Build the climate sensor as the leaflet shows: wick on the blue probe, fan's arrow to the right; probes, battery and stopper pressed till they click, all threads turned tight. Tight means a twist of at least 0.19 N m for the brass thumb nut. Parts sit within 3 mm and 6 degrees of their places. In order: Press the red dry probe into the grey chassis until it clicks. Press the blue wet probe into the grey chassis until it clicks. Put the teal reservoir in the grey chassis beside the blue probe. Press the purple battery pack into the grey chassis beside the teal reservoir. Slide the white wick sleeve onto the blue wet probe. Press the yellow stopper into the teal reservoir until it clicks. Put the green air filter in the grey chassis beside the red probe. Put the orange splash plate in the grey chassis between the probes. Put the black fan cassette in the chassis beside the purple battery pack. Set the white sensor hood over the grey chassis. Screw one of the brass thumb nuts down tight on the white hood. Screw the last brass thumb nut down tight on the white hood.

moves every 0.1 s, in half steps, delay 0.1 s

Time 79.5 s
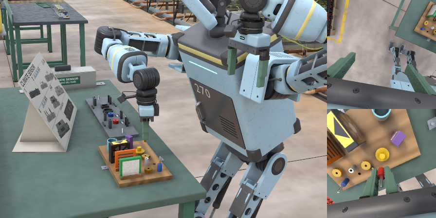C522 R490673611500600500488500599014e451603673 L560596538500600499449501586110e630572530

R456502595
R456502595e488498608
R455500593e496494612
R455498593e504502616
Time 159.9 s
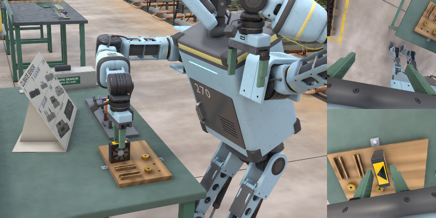C522 R470674594500600500456500590038e452609668 L560596538500600499449501586110e630571530

hold
R500500500
R500500500500500500495
hold
R500500500500500500495
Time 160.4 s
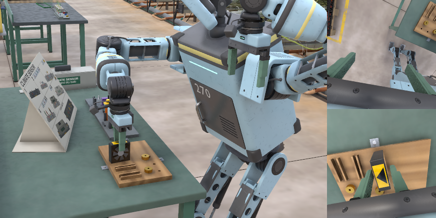C522 R470676594500600500456500590033e452611668 L560596538500600499449501586110e630571530

R500500500500500500495
hold
R500500500500500500495
hold
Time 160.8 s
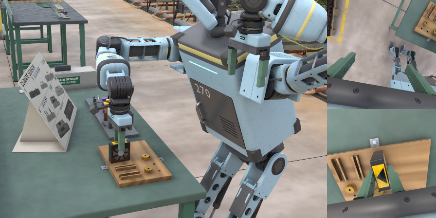C522 R470676594500600500456500590025e452611668 L560596538500600499449501586110e630571530

R500500500500500500495
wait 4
R500468502500508500500
R498434506500520500500
R494420524500538500500
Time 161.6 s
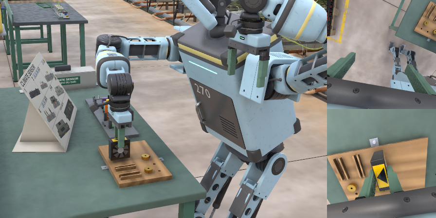C522 R470671594500600500461500592024e452609669 L560596538500600499449501586110e630572530

R489424546500554500500
R483440568500560500500e485456568
R479462586500560498500
R478480594500560498500
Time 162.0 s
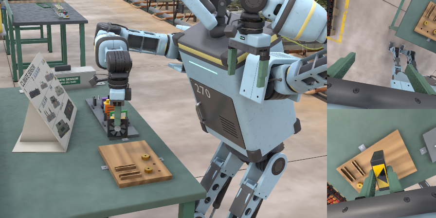C522 R467657606499600500500500600024e450600679 L560596538500600499449501586110e630572530

R478490596502560500500
R478496596502560500500
R478498596502560500500
R478498596500560500500e510494600
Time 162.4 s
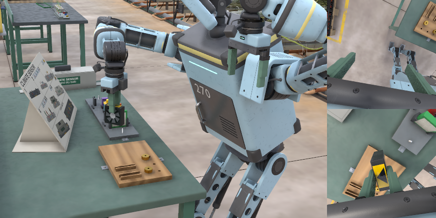C522 R462655627500600500545500589024e447598701 L560596538500600499449501586110e630572530

R478498596500560500500
R478498596500560498500
R478500598502560498500
R478498598502560500500
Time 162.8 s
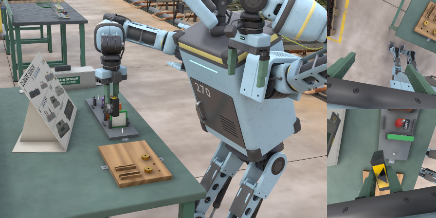C522 R457654649500600499580500560024e450598723 L560596538500600499449501586110e630571530

R478498596502558500500
R478498596502558500500
R478498596500560500500
R478498596500560500500
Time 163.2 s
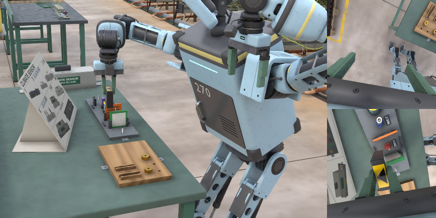C522 R451654671500600500598500518024e459603745 L560596538500600499449501586110e630571530

R478498596502560500500
R478498596502560500500
R476496596502558500500
R476498596500558500500
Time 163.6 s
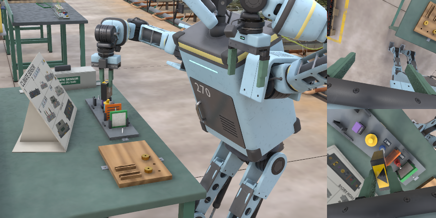C522 R446654692500600500596500472024e472609762 L560596538500600499449501586110e630571530

R478500596500560500500e563532545
R478502596502560500500e559534537
R478506594502560500500e554534527
R477520590502558500500
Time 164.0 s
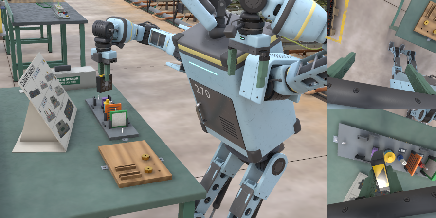C522 R441654714501600500573499432024e486616772 L560596538500600499449501586110e629572530

R481536580502556500500
R487550554502546500500
R492552528500534502500
R498532512500518502500
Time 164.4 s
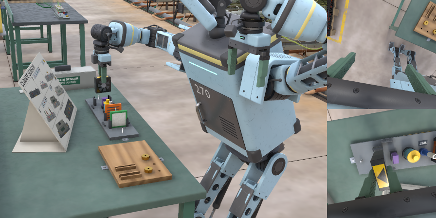C522 R438663728501600500542500409024e496620777 L560596538500600499449501586110e629572530

hold
R500500498
hold
hold
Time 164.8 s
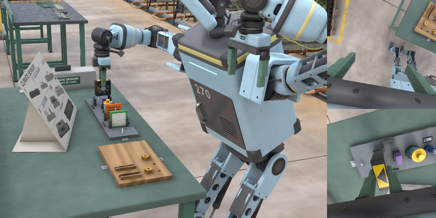C522 R437665729500600500537500407024e497621778 L560596538500600499449501586110e629572530

hold
R498502500
R496506498
R496508498
R498508498
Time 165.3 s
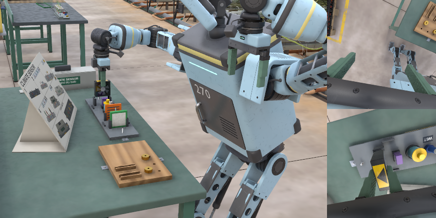C522 R437666729500600500537500407024e497621777 L560596538500600499449501586110e629572530

R500510500e500506498
R500510500e502506500
R500510500e502506500
R500510500
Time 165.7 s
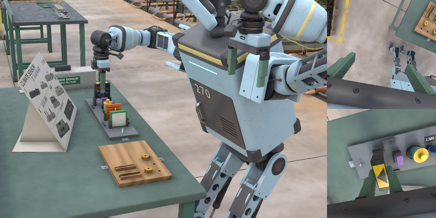C522 R437668729500600500537500407024e497621777 L560595538500600499449501586110e629572530

R500510500
R500508500
R500510500
R500510500
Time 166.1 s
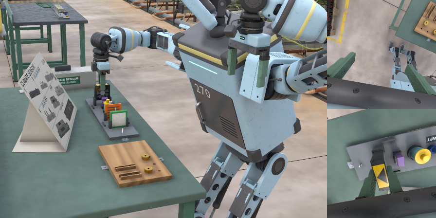C522 R437671729500600500537500407024e497622777 L560596538500600499449501586110e629572530

R500510500
R500510500
R500510500
R500510500
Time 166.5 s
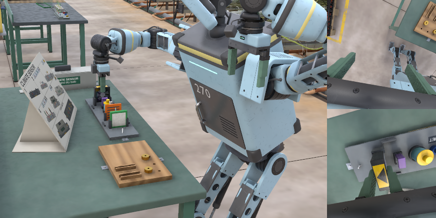C522 R437673729500600500537500407024e497622777 L560596538500600499449501586110e630572530

R500510500
R500510500
R500510500
R500510500
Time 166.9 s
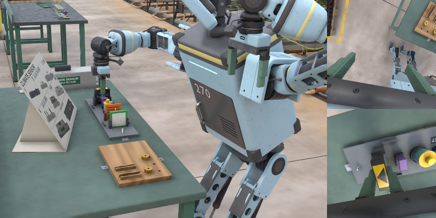C522 R437675729500600500537500407024e497622777 L560596538500600499449501586110e630572530

R500508500
hold
hold
R502502500500500500510
hold
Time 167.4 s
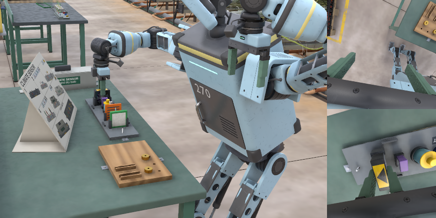C522 R437677729500600500537500407024e497621777 L560596538500600499449501586110e630572530

R500502500
hold
hold
hold
R500468502500496498500
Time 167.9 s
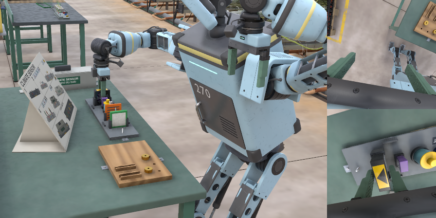C522 R437677729500600500537500407034e497621777 L560596538500600499449501586110e629572530

R494438508502488496500
R474438530506470492500
R453452557508454488500
R441468571508448486500
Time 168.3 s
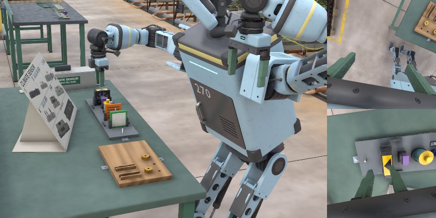C522 R433666734504600503552500415034e495620776 L560596538500600499449501586110e630572530

R435480577510446488540
R433486579514444490540
R433490581516444490540
R433490581516444492540
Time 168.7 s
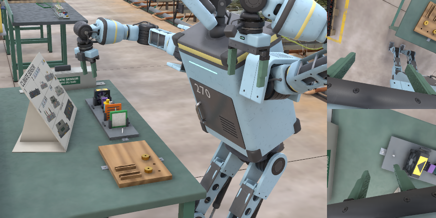C522 R419661751510598514582499443060e486616772 L560596538500600499449501586110e629572530

R431490581516444494500
R429490581518446496500
R427490581518446498500
R427490581518444500500e470488476
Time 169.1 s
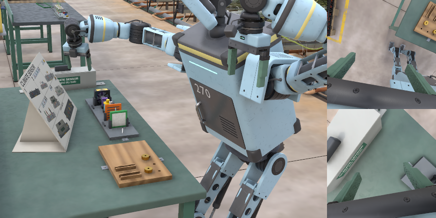C522 R404659768507596529598499481093e477613766 L560596538500600499449501586110e630572530

R425490581518444502500e472486476
R425490579518444504500e474490474
R429494575518448504500e474494472
R439502563516458506500e478496476
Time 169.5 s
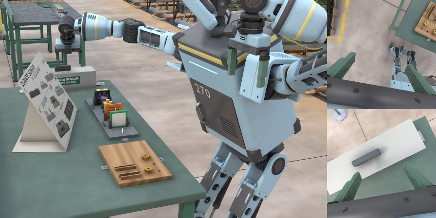C522 R388657785492591540597499522093e470611760 L560596538500600499449501586110e630572530

R453508547512468506500
R474506526506482504500
R490502510
hold
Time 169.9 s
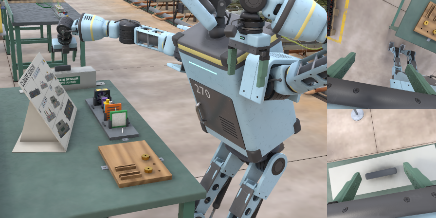C522 R380658793482589543591499541093e466610755 L560596538500600499449501586110e629572530

hold
R496512496
R494524494
R496532496
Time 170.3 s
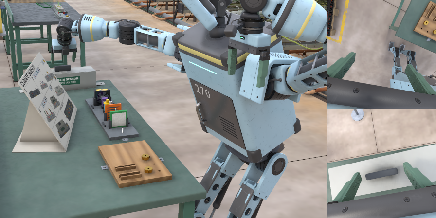C522 R379660793481588543591500541093e465611754 L560596538500600499449501586110e629572530

R498536498
R498534500
R500526500
hold
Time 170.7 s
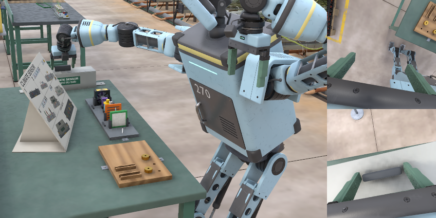C522 R378667793481588543591499541093e464613753 L560596538500600499449501586110e629572530

hold
R500500500
R500500500500498500460
R500500500500498500460
R500500500500500500460
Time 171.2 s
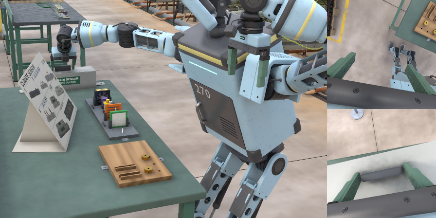C522 R379668793481588543591500541087e464613754 L560596538500600499449501586110e629572530

R500500500500502500490
R500500500500500500490
R500500500500500500490
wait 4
R502466502500494500500
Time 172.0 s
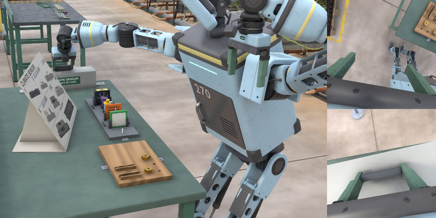C522 R379668793481588543591500541080e465613754 L560596538500600499449501586110e629572530

R510432502500486500500
R530418506500474502500
R550418511500466502500
R572436517498462500500
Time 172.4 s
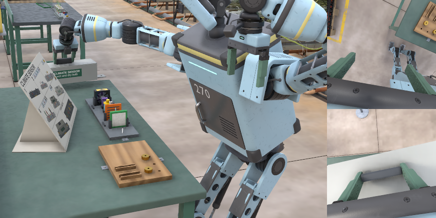C522 R381656793476588541586499551080e471611761 L559596538500600499449501586110e629572530

R588456517498460500500
R598468514500460500500
R600470506500460500500
R596472482500460500500e588552529
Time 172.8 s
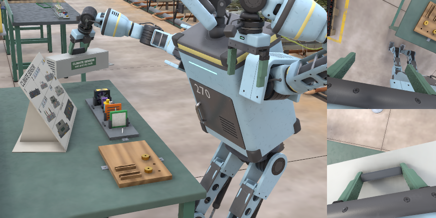C522 R400645797465588531566500575080e493620776 L560596538500600499449501586110e629572530

R587478453500460500500e578548519
R571486423500460500500e562536511
R554492405500460498500e552516509
R540492395500460500500e538500507
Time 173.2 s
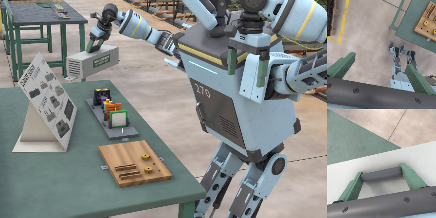C522 R419641788457588520541499591080e511630781 L560596538500600499449501586110e629571530

R532498391500458498500e522502504
R524498388498458498500e510504502
R520500386498458500500e502504500
R514500384500458500500e488500498
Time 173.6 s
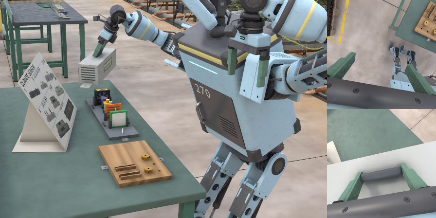C522 R427640765453588506510499599080e516630781 L560596538500600499449501586110e629572530

R510500384500460500500e478490498
R506502384498460498500e468488497
R502500384498460500500e458486493
R498498386500468500500e450478493
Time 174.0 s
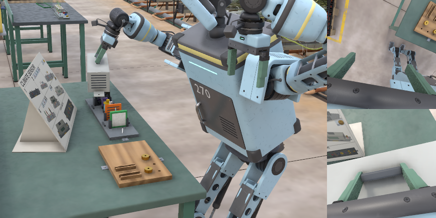C522 R429641740454588491480499598080e512629781 L560596538501600499449501586110e629572530

R498502392500480500500
R498500406500490500500
R499498428
R499500458
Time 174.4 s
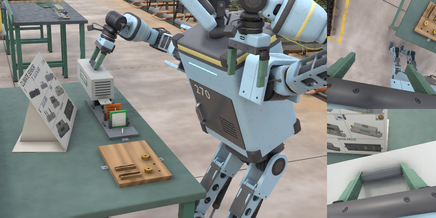C522 R429641717456588484464498593080e501624779 L560596538500600499449501586110e629572530

hold
hold
hold
hold
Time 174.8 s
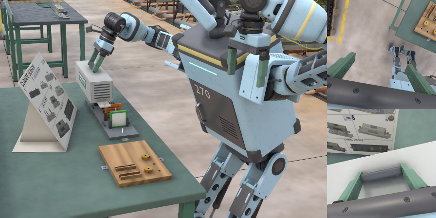C522 R429642712456588484463499593080e497621777 L560596538500600499449501586110e629572530

B498504500
B495511500
B492519500
B489525500
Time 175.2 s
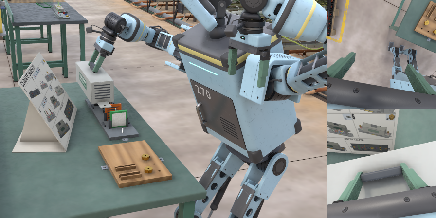C522 R430642711456588484463499593080e499621776 L561595537501600499449501586110e631572529

B487529500
B487530500
B488528500
B490523500
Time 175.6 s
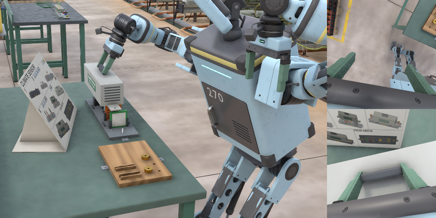C522 R441641703456588484463499593080e510621768 L572596529500600499449501586110e642572521

B493516500
B497508500
hold
hold
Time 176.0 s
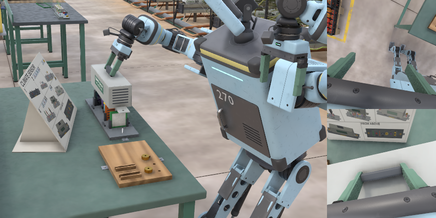C522 R449641698456588484463498593080e517621763 L580596524500600499449501586110e649572516

hold
hold
hold
hold
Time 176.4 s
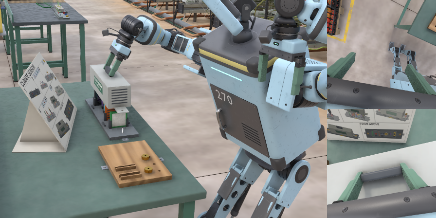C522 R448642698456588484463499593080e516621764 L579596524500600499449501586110e648572517

hold
R500498500
hold
hold
R502512500
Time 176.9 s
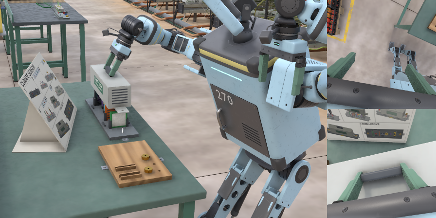C522 R448642698456588484463499593080e516621764 L579596524500600499449501586110e648572517

R500532500
R500546500
R502552500498500500500
R502548500
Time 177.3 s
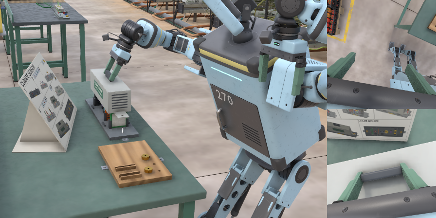C522 R448648698456588484463499593080e519622764 L579596524500600499449501586110e648572517

R502542500
R502528500e508510502
R500510500e502510500
R500500500
